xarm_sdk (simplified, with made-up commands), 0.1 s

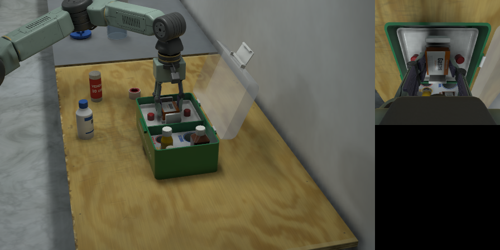R 696 -242 97, 0 0 -100, 96 -27 0, 49. Base. Camera 15 -1486 883, 44 74 -51, 86 -50 2
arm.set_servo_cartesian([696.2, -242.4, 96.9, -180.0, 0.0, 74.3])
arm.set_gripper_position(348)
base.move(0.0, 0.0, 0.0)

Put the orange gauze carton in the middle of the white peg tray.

arm.set_gripper_position(456)
base.move(0.2, -0.1, 0.0)
